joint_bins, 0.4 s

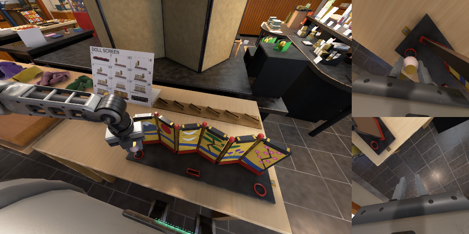R joints 128 78 -118 100 -81 98 -45, 390 -430 262, 0 0 -100, 91 -42 0, 24. L joints 84 70 -108 138 -109 76 101, 281 237 85, 1 -1 -100, 51 -86 1, 37. Torso joints 393. Base. Head 16 48. Camera 116 22 505, 64 18 -74, 28 -96 0

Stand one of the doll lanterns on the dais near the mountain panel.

128 128 128 128 128 128 128 58 128 127 128 128 128 128 128 122 128 128 128 128 128 128
